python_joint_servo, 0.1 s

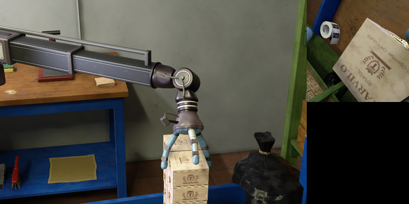R joints 82 240 273 -35 -72 -121, 59 -1036 1239, -50 -38 -78, 54 57 -62, 141, tips 0 -77 147, 67 42 147, -68 43 147. Torso joints 951. Camera -1007 -1672 2023, 73 53 -43, 58 -81 -1
arm.servo_j([1.433, 0.240, 0.273, -0.608, -1.261, -2.112])
arm.gripper.move(0.141)
arm.move_thumb(0.000, -0.077, 0.147)
arm.move_index(0.067, 0.042, 0.147)
arm.move_middle(-0.068, 0.043, 0.147)
torso.move(0.951)

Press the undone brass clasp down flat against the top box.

arm.servo_j([1.430, 0.238, 0.271, -0.623, -1.252, -2.101])
arm.gripper.move(0.139)
arm.move_index(0.067, 0.040, 0.147)
arm.move_middle(-0.067, 0.040, 0.147)
